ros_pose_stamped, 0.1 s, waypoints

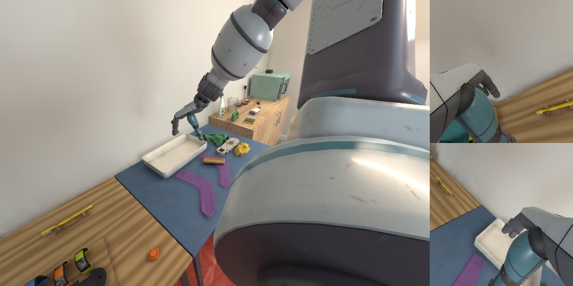R 491 -591 330, 0 0 -100, 100 0 0, 119, tips 21 -14 152, 30 130 154, 6 130 155. L 853 -60 321, 2 11 -99, -99 10 0, 59, tips 21 -3 153, 21 -111 154, 8 -54 94. Base. Head -69 34. Camera 150 -83 680, 30 -77 -56, -93 -37 0
right_pose: {position: {x: 0.4911, y: -0.5914, z: 0.3296}, orientation: {x: 0.707, y: 0.708, z: 0.000, w: 0.001}}
right_gripper: {position: 0.1190}
right_thumb: {thumb_x: 0.0213, thumb_y: -0.0136, thumb_z: 0.1519}
right_index: {index_x: 0.0300, index_y: 0.1296, index_z: 0.1536}
right_middle: {middle_x: 0.0057, middle_y: 0.1303, middle_z: 0.1545}
left_pose: {position: {x: 0.8526, y: -0.0603, z: 0.3213}, orientation: {x: -0.669, y: 0.741, z: 0.037, w: 0.044}}
left_gripper: {position: 0.0588}
left_thumb: {thumb_x: 0.0210, thumb_y: -0.0031, thumb_z: 0.1532}
left_index: {index_x: 0.0211, index_y: -0.1108, index_z: 0.1543}
left_middle: {middle_x: 0.0082, middle_y: -0.0539, middle_z: 0.0936}
base: {forward: 0.0000, left: 0.0000, turn_left: 0.000}
head: {pan: -1.196, tilt: 0.590}

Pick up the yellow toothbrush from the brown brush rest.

right_pose: {position: {x: 0.4902, y: -0.5909, z: 0.3304}, orientation: {x: 0.707, y: 0.707, z: 0.000, w: 0.000}}
right_thumb: {thumb_x: 0.0212, thumb_y: -0.0135, thumb_z: 0.1519}
left_pose: {position: {x: 0.8651, y: -0.0657, z: 0.2654}, orientation: {x: -0.656, y: 0.751, z: 0.042, w: 0.065}}
left_gripper: {position: 0.0453}
left_thumb: {thumb_x: 0.0220, thumb_y: -0.0121, thumb_z: 0.1522}
left_index: {index_x: 0.0221, index_y: -0.0997, index_z: 0.1483}
left_middle: {middle_x: 0.0082, middle_y: -0.0535, middle_z: 0.0932}
base: {forward: -0.0001, left: 0.0001, turn_left: 0.000}
